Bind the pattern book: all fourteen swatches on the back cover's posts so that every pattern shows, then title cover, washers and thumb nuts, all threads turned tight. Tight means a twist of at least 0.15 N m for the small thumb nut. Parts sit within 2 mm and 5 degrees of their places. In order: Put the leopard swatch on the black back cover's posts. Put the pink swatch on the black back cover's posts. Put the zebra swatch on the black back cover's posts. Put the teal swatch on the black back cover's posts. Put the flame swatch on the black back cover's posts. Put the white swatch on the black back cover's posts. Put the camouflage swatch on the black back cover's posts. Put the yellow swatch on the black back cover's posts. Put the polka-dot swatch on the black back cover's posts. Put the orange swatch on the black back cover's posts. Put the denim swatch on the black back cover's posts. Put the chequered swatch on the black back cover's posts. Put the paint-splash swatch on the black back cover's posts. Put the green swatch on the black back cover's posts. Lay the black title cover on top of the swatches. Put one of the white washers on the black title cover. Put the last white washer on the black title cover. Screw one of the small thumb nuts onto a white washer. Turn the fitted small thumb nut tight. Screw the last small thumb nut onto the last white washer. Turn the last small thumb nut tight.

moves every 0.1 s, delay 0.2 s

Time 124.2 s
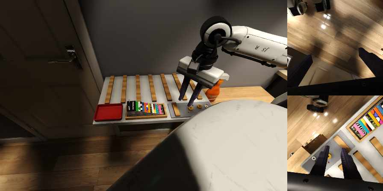C546 R554597329499600500426499567032e621546296 L399557254500600500424500435128e390502181 E460546

R536526499500489499500
R524518499500493499500
R512509500
hold
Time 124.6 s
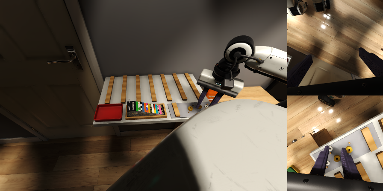C546 R569607328499600500416500554032e626548278 L399557254500600500424500435128e390502181 E460546

hold
R500500500
R500501500500499500494
R500508500e500503499
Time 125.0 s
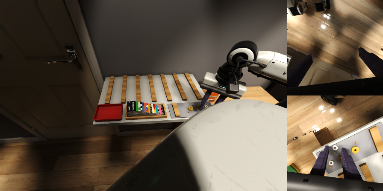C546 R571609328500600500415500553032e626548277 L399557254500600500424500435128e390502181 E460546

R500516500e501504497
R500515500
R500511500
R500506500
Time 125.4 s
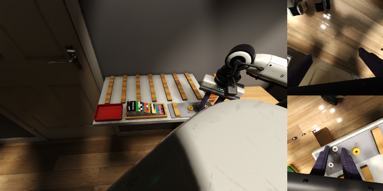C546 R571613328500600500415500552026e626548277 L399557254500600500424500435128e390502181 E460546

hold
hold
R500500500500500500482
hold
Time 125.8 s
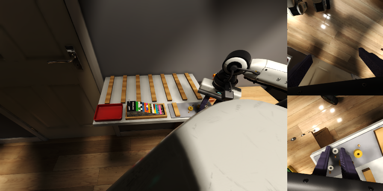C546 R571615328500600500415500552026e626548277 L399557254500600500424500435128e390502181 E460546

hold
hold
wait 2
R500492500
R498482501
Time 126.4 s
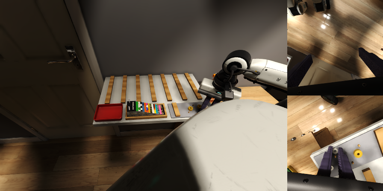C546 R571615328500600500415500552015e626548277 L399557254500600500424500435128e390502181 E460546

R487476502
R474472503e494500531
R464468504
R457467505
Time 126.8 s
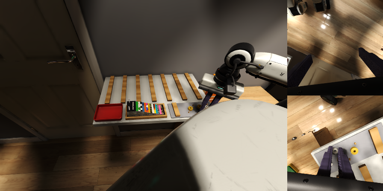C546 R565605329500600500415500552015e624548284 L399557254500600500424500435128e390502181 E460546

R450476506
R445487507
R443495507
R442499506
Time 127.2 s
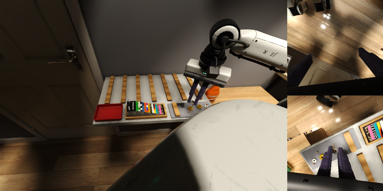C546 R547595331501600500415501552015e613541310 L399557254500600500424500435128e390502181 E460546

R442501506
R442501507e452485537
R442502508e449488532
R443501508e448489526
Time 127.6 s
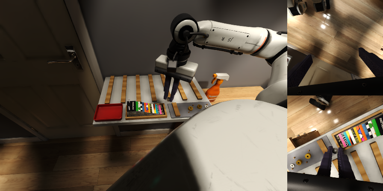C546 R518594334501600499415501552015e592535330 L399557254500600500424500435128e390502181 E460546

R444502507e446493521
R446501508e451494515
R458501506e462496509
R473500505
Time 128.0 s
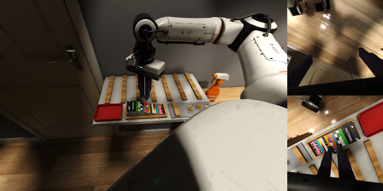C546 R496595337501600499415502552015e567531340 L399557254500600500424500435128e390502181 E460546

R487500503
R497501501501500501500
R500501501
hold
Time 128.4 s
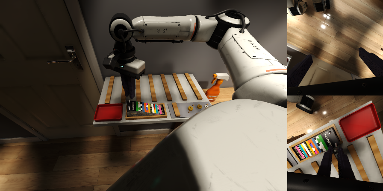C546 R485595338500600500415501552015e560531342 L399557254500600500424500435128e390502181 E460546

hold
hold
R498502497
R497505494
R498506495
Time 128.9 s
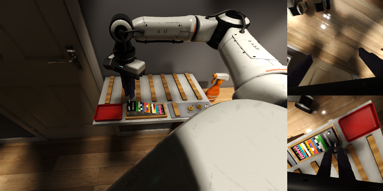C546 R485595338500600500415500552015e560531342 L399557254500600500424500435128e390502181 E460546

R499505498
R499504499
R500504500
R500506500
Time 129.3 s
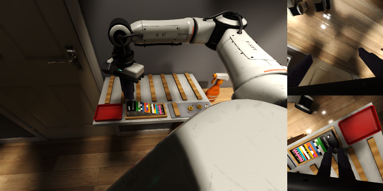C546 R484598336500600500415500552015e559532342 L399557254500600500424500435128e390502181 E460546

R500509500
R500510500
R500508500500500500511
R500505500
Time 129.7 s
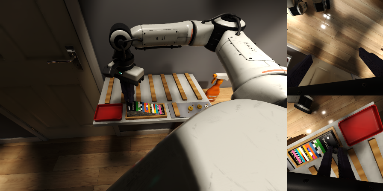C546 R484601336500600500415500552015e559533342 L399557254500600500424500435128e390502181 E460546

hold
hold
hold
hold
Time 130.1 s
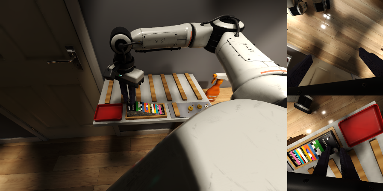C546 R484602336500600500415500552026e559534342 L399557254500600500424500435128e390502181 E460546

R500490500
R501481500500500500506
R509478501
R520480501
R537489501
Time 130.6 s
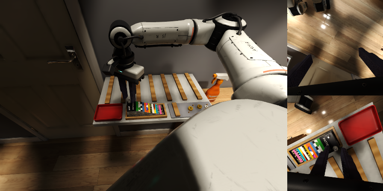C546 R487595336500600500415500552032e561531342 L399557254500600500424500435128e390502181 E460546

R550497501
R556501502
R558502502
R558502501
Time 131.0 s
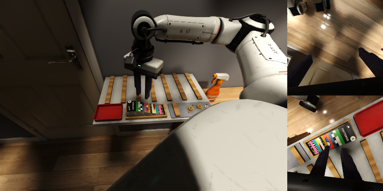C546 R509593337499600500415499552032e581533336 L399557254500600500424500435128e390502181 E460546

R558502501
R558502502
R558502502
R558502502
